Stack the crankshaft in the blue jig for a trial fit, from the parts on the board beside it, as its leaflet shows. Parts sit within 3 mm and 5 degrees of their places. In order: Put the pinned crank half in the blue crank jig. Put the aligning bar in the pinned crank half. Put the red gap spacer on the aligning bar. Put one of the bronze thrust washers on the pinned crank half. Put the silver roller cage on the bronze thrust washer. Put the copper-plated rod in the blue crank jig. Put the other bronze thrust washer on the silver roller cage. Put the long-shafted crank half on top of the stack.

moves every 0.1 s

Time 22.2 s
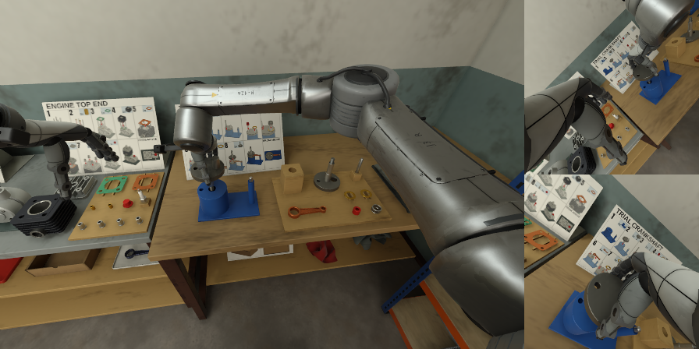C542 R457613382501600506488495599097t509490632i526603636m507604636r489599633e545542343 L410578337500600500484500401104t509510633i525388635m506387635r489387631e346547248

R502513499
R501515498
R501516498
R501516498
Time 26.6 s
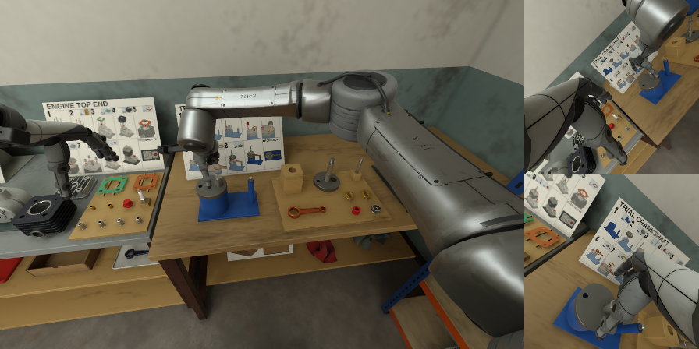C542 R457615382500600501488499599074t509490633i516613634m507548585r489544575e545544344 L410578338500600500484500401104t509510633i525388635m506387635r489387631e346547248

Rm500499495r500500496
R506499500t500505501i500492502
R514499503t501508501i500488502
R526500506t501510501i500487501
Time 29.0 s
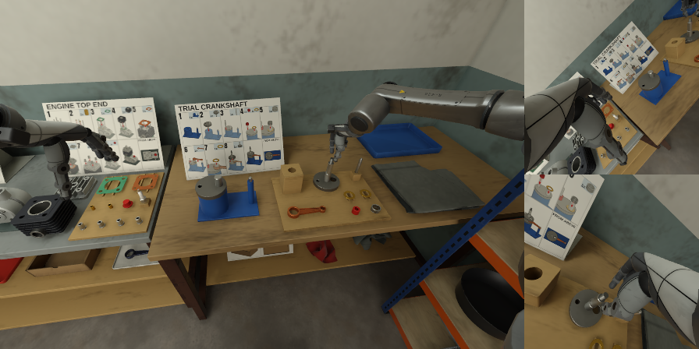C542 R568619410500600499501501600018t515526634i516575635m507547581r490544571e619543318 L410578338500600500484500401104t509510633i525388635m506387635r489387631e346548248

R552501512
R551501512500502500500
R549501512500502500500
R540505509
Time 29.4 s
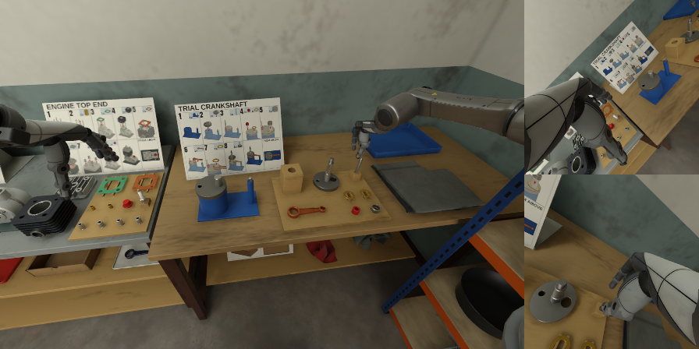C542 R589620416499600499503501600018t515526634i516575635m507547581r490544571e624546314 L410578338500600500484500401104t509510633i525388635m506387635r489387631e345548248

R525511505501501500500
R510510502
R502505499
hold
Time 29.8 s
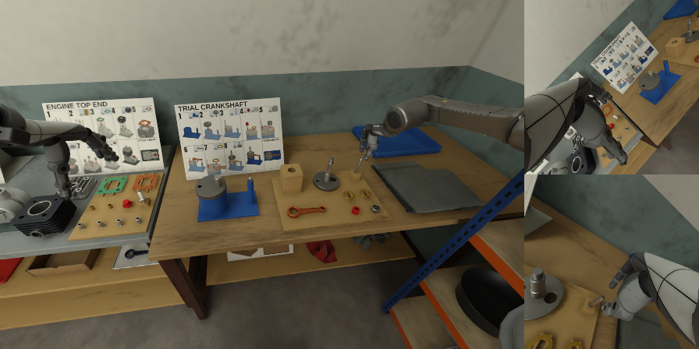C542 R596624417499600500504500600018t515526634i516575635m507547581r490544571e625549313 L409578338500600500484500401104t509510633i525388635m506387635r489387631e345547248

hold
hold
hold
hold
R498499500
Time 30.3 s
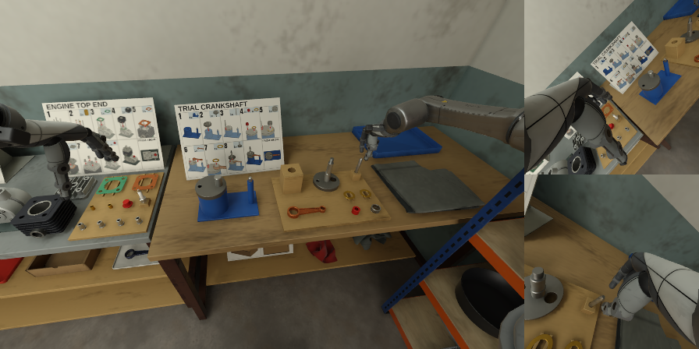C542 R596624417499600500504500600018t515526634i516575635m507547581r490544571e625549313 L410578338500600500484500401104t509510633i525388635m506387635r489387631e345548248

hold
hold
hold
R500506498
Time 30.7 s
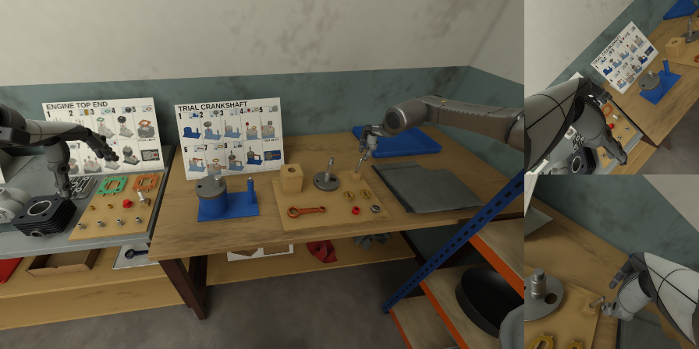C542 R596624418499600500504500600018t515526634i516575635m507547581r490544571e624549314 L410578338500600500484500401104t509510633i525388635m506387635r489387631e345548248

R500514498500501499500
R499520498
R499521498
R499518498
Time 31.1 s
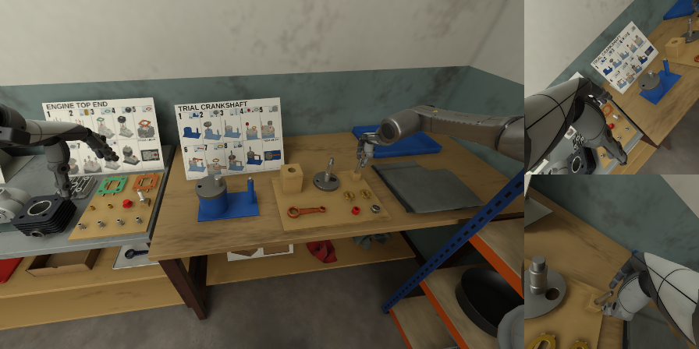C542 R596633417500600500505500600018t515526634i516575635m507547581r490544571e623552315 L410578338500600500484500401104t509510633i525388635m506387635r489387631e346548248

R500512498
R500506498
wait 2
Rt500501500i500498500
Rt501504500i501495500
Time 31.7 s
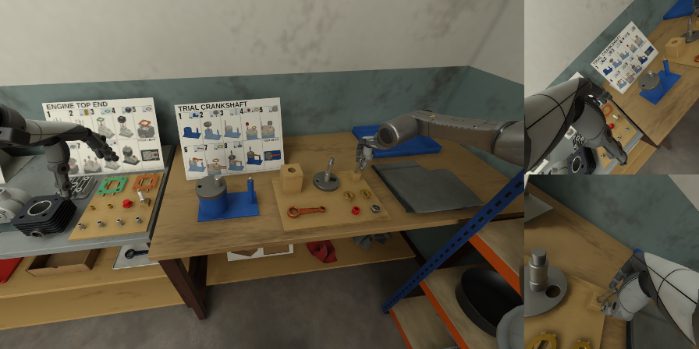C542 R596635417500600500505500600017t515527634i516574636m507547581r490544571e623554315 L410578338500600500484500401104t509510633i525388635m506387635r489387631e346548248

hold
Rt500504500i500495500
Rt501503500i500495500
Rt501503500i500495500
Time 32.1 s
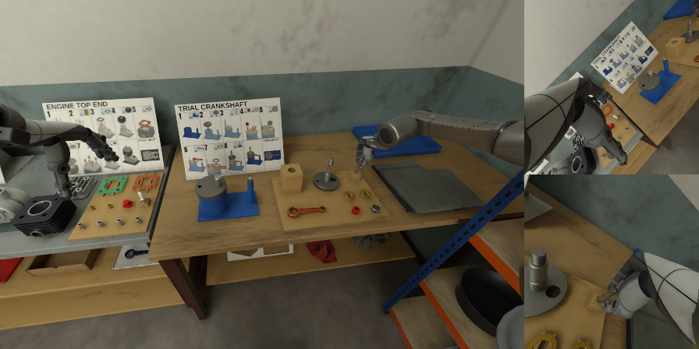C542 R596635417500600500505500600009t515531634i517567636m507547580r490544571e623554315 L410578338500600500484500401104t509510633i525388635m506387635r489387631e345548248

Rt500503500i500494500
Rt500503500i500494500
Rt501503500i501494500
Rt501504500i501494500
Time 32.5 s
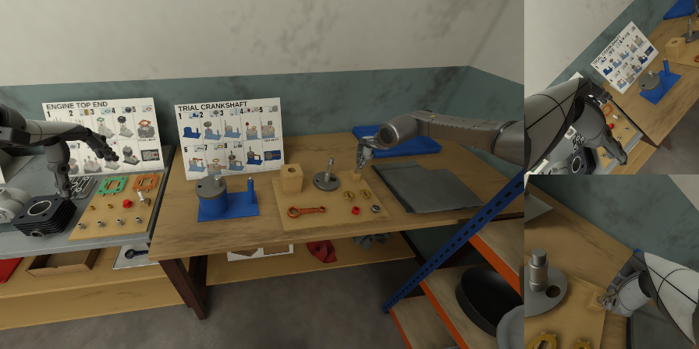C542 R596635417500600500505500600003t516535634i517561636m507547580r490544571e623554315 L410578338500600500484500401104t509510633i525388635m506387635r489387631e345548248

Ri501494500
Ri500496498
Rt500508498i501491496m500500497r499500498
Rt501513496i502486494r499500497
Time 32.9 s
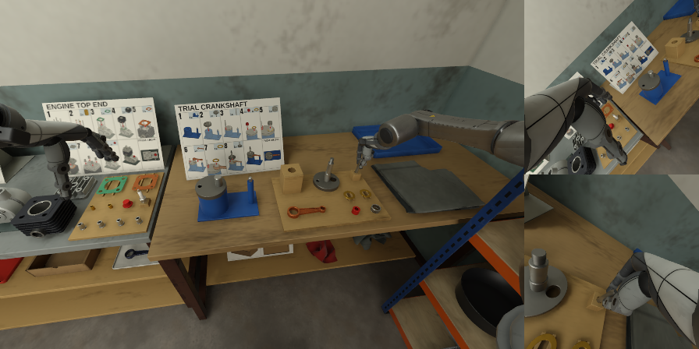C542 R596635417500600500505500600001t516535634i517559635m507547579r489544570e623554315 L410578338500600500484500401104t509510633i525388635m506387635r489387631e345548248

Rt501514495m500500496
Rt501515495i502485495m500500497r500500497
R499497499t501514496m500500497r500500497
R500491499t501514496i503485494m500500497r500500497e499496501
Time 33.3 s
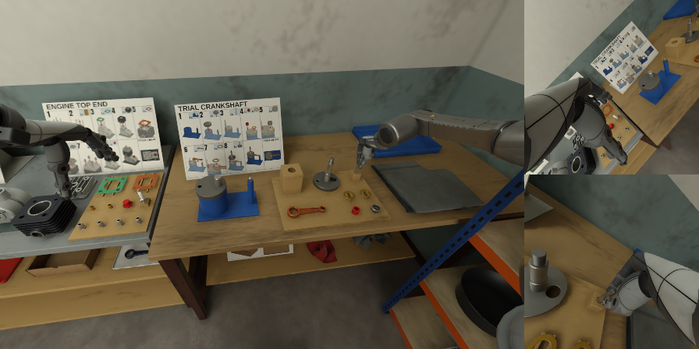C542 R596635417500600500505500600000t516536634i517559636m507547575r489544567e623554315 L410578338500600500484500401104t509510633i525388635m506387635r489387631e345548248

R499483499t501514496m500500497r500501497e498491501
R497469498t501514495m500500497r500501497
R492457497t501515495m500500497r500501497
R479455494500499500500t501515496m500500497r500501497
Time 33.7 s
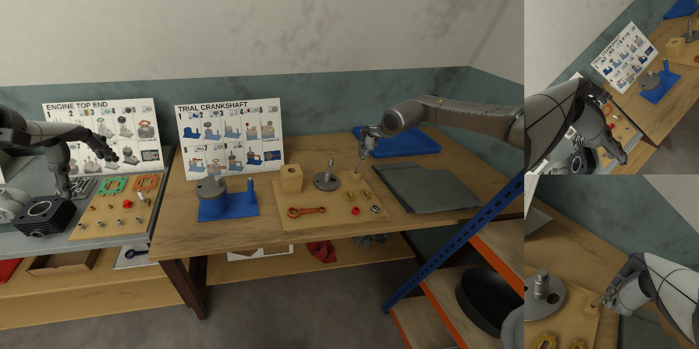C542 R593622417500600500505500600000t516536634i519559636m507547571r489545563e624547314 L410578338500600500484500401104t509510633i525388635m506387635r489387631e345548248

R466459490t501514496m500500497r500501497
R458464489499498500500t501514496m500501498r500501498
R454466488t502514495m500501498r500501499
R451471487499498501500
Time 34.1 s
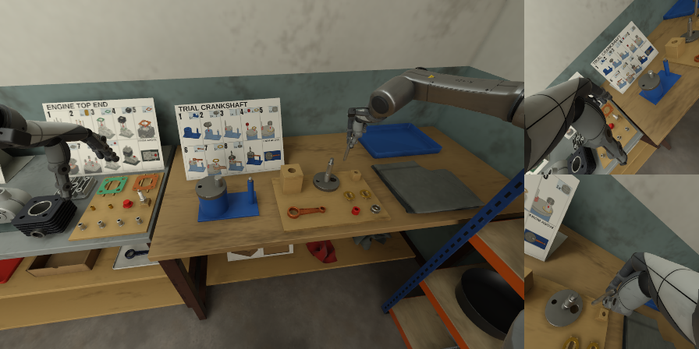C542 R576607412500600500503500600001t516536634i519559636m507548568r489546560e623539315 L410578338500600500484500401104t509510633i525388635m506387635r489387631e346548248

R450476487
R448483486499498500500
R446489486499498500500e478491517
R445494486499498500500
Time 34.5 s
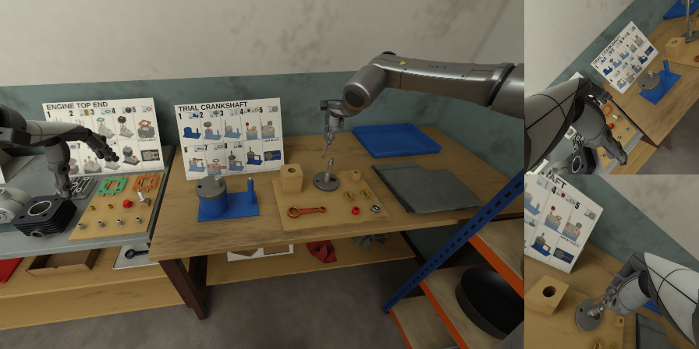C542 R553601407500600499500501600001t516536634i519559636m507548568r489546560e616535320 L410578338500600500484500401104t509510633i525388635m506387635r489387631e346548248

R446496486499498500500
R446497485499498501500
R446497485500498501500
R446497485500498500500
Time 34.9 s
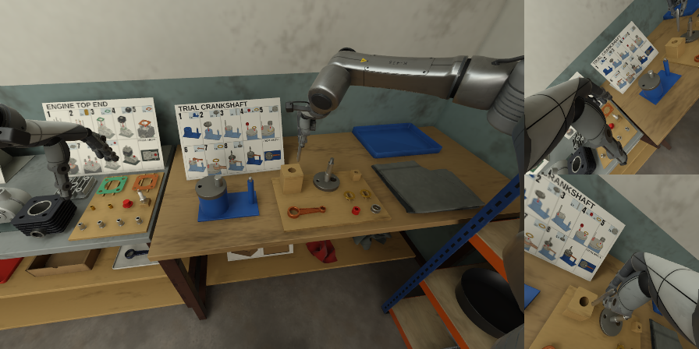C542 R533600402499600499498501600001t516536634i519559636m507548568r489546560e605533328 L410578338500600500484500401104t509510633i525388635m506387635r489387631e346547248

R446497485500498500500
R445496486499498501500
R446497486499498500500
R447497486500498500500
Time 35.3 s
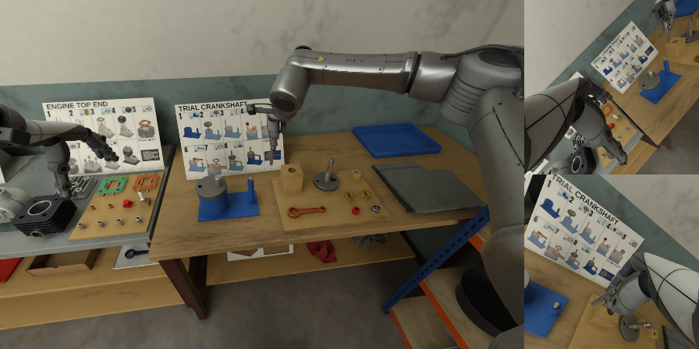C542 R506599396499600498494502600001t516536634i519559636m507548568r489546560e590533336 L410578338500600500484500401104t509510633i525388635m506387635r489387631e346547248

R447497485500498501500
R447497485500498501500
R447497485500498500500
R447497486500498500500
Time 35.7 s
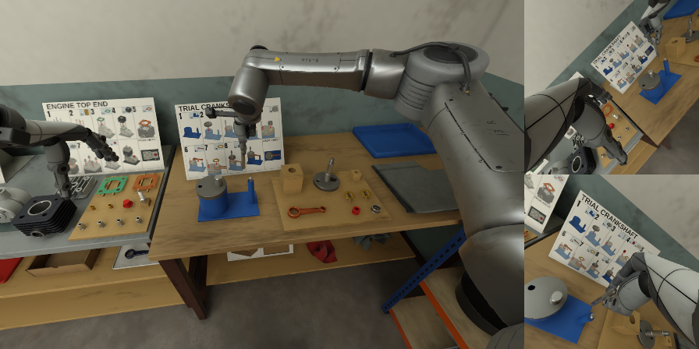C542 R486599391499600497492503600001t516536634i519559636m507548568r489546560e572533341 L410578338500600500484500401104t509510633i525388635m506387635r489387631e346547248

R447497486500498501500
R447498485500498501500
R448499485500498501500
R452508487501498501500
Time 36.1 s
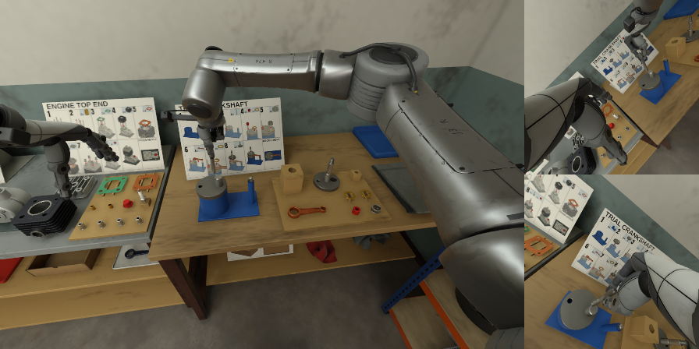C542 R460599385498600496489504599001t516536634i519559636m507548568r489546560e551534343 L410578338500600500484500401104t509510633i525388635m506387635r489387631e346547248

R457517488501498501500
R472521492
R487519495
R497511498
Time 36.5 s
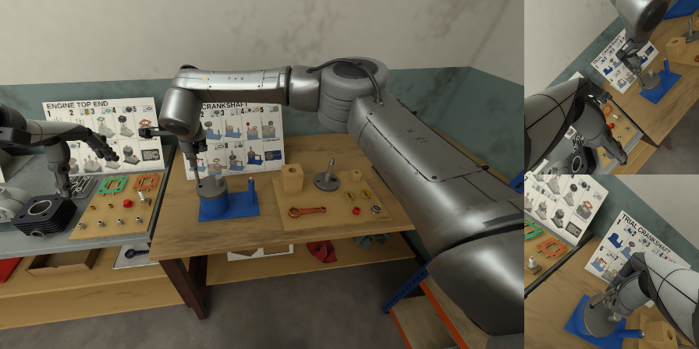C542 R449607382498600497487503599001t516536634i519559636m507548568r489546560e539539342 L410578338500600500484500401104t509510633i525388635m506387635r489387631e347548248

hold
hold
hold
hold
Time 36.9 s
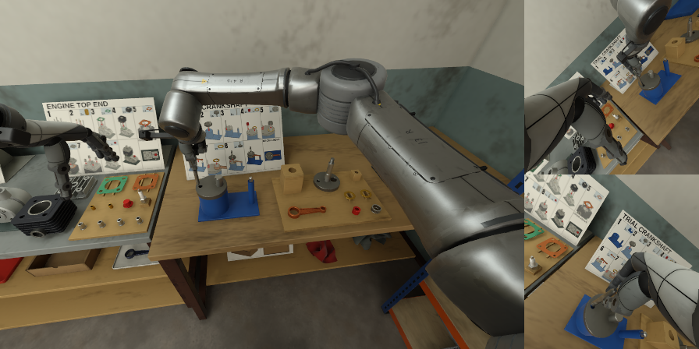C542 R448607382498600497487503599001t516536634i519559636m507548568r489546560e538539342 L410578338500600500484500401104t509510633i525388635m506387635r489387631e346548248

Rt504514496i501486495m500501500
R503499499
R504499499
hold
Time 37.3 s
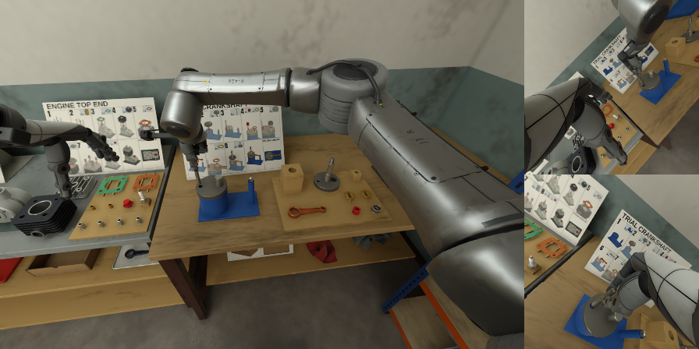C542 R449607382498600497488503599001t516537634i517559636m507549568r489546560e539539342 L410578338500600500484500401104t509510633i525388635m506387635r489387631e346547248

hold
hold
R501499498501500500500
R501499498502500500500
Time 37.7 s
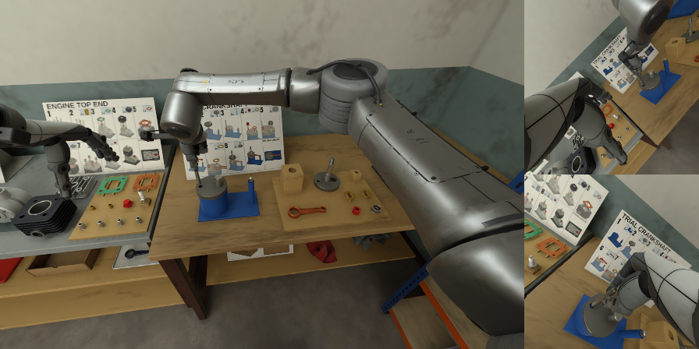C542 R449608382498600498487502599001t516537634i517559636m507549568r489546560e539539342 L410578338500600500484500401104t509510633i525388635m506387635r489387631e346547248

R502499497503500501500
R502499497503500501500
R502500497503500501500
R502502497503500500500
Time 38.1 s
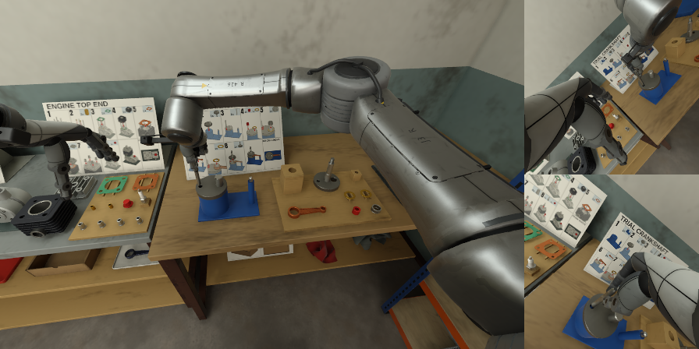C542 R449608381497600502487498599001t516537634i517559636m507549568r489546560e539539342 L410578338500600500484500401104t509510633i525388635m506387635r489387631e346547248

R502506498
R501511499501499500500
R501515499
R502516499
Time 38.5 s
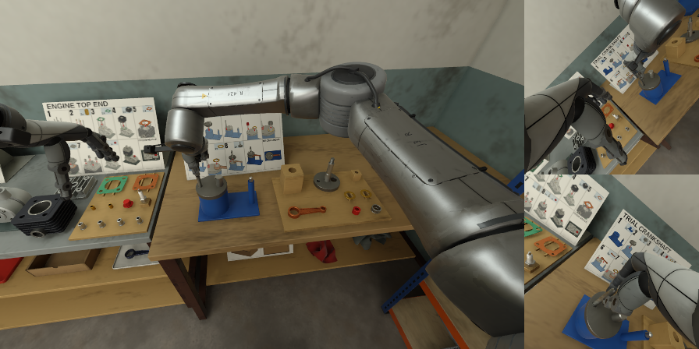C542 R449613381497600504487496599001t516537634i517559636m507549568r489546560e539541342 L410578338500600500484500401104t509510633i525388635m506387635r489387631e346548248

R501517499
R501517499
R502514499
R502509499
